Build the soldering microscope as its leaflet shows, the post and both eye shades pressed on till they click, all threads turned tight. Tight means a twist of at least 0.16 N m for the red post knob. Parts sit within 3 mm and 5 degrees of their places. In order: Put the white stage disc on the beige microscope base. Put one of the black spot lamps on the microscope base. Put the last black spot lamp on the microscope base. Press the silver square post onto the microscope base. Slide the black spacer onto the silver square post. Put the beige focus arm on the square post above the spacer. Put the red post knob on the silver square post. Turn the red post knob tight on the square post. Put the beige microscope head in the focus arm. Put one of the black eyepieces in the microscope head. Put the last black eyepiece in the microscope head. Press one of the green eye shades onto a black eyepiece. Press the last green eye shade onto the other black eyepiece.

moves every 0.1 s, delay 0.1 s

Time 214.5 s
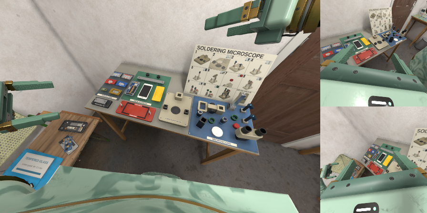C555 R540527330438544566579532553110e625547267 L428555297576538552553510416110e385581212

hold
R496500498501498500500
R492501496502495501500
R489502493503491501500e501504498
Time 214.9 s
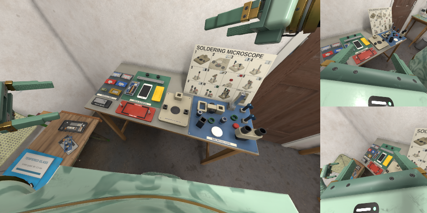C555 R539527330437543565578532554110e624547267 L428555297576538552553510416110e384581212

R486503491504488502500e502504496
R482502488505486504500e502507495
R480500485506484506500e501510494
R479498483508484509500e501511493
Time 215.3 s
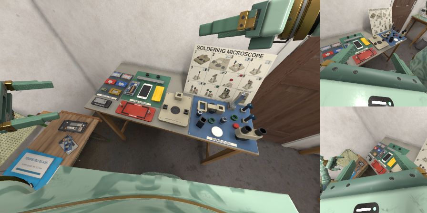C555 R533528326426537556567531568110e624549266 L428555297576538552553510416110e384580212

R480494482509484512500e502513492
R483490482510485515500e502514491
R487485485511488519500e501514490
R493482489511492522500e501515488
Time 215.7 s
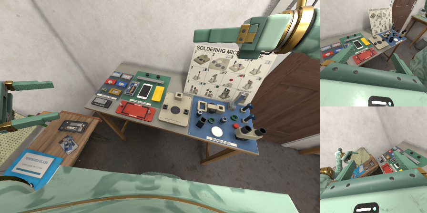C555 R524526319410517540543530585110e625555263 L428555297576538552553510416110e384581212

R501481496510498524500e501515488
R509482505508504525500e501515487
R518486514505511525500e501515486
R527493523502517523500e501515485
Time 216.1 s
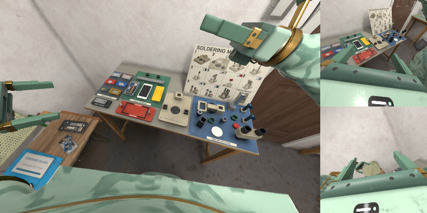C555 R524518317409479536529529591110e626561258 L428555297576538552553510416110e384581212

R535505531498523519500
R541520538493528515500e501513484
R544534538489531510500e501512483
R546549535484533503500e501511483
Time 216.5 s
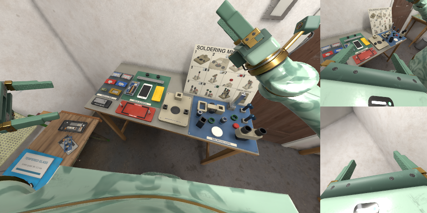C555 R538520329435457563547542578110e626567251 L428555297576538552553510416110e384580212

R546563529479532496500e501509483
R544573520476529491500e501508484
R541579509474526487500e501507485
R537582499472522484500e501506486
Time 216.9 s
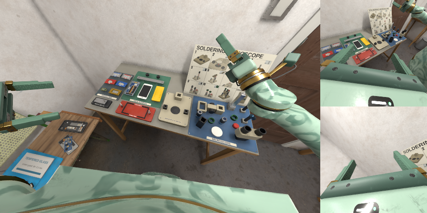C555 R558545342471481594576555534110e627571243 L428555297576538552553510416110e384581212

R532578489472517482500e500505487
R527573481472513481500e500505488
R523565475473509481500e500504490
R519555473475505483500e500503491
